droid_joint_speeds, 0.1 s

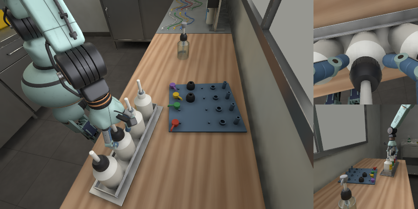R joints 34 37 101 3 38 101, 419 -289 148, -1 -1 -100, -73 -68 1, 53, tips 0 -34 146, 30 18 147, -31 17 146. Torso joints 319. Base. Camera 642 -504 556, -23 64 -73, 97 23 -10

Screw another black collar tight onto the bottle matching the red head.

[-0.03, 0.03, -0.06, -0.12, 0.08, -1.92, 0.63, 0.000, 0.000, 0.000, 0.000, 0.000, 0.000, 0.000, 0.000, 0.000, 0.000, 0.000, 0.000, 0.00]
